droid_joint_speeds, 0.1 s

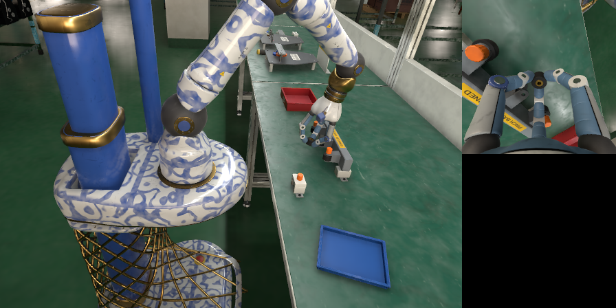R joints -8 29 16 103 -3 61 -98, 430 160 852, -23 -1 -97, -53 84 12, 19, tips 0 -17 145, 16 9 145, -15 9 146. Torso joints 444. Base. Camera 178 -663 1362, 0 82 -57, 100 3 4

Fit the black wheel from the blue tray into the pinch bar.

[0.10, 0.12, 0.03, -0.16, 0.07, 0.09, -0.14, 0.97, 0.000, 0.000, 0.000, 0.000, 0.000, 0.000, 0.000, 0.000, 0.000, 0.000, 0.000, 0.000, 0.00]
